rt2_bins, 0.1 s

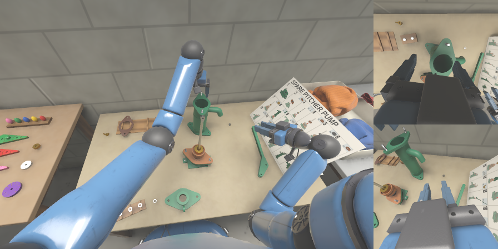R 474 -374 200, 79 36 -50, 42 -91 0, 30. L 658 -114 256, 21 -12 -97, -21 -97 8, 93. Base. Camera 106 -9 716, 63 -7 -78, -11 -99 0

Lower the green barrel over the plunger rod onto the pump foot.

0 128 128 128 128 128 128 174 126 123 128 132 138 131 2 128 128 128
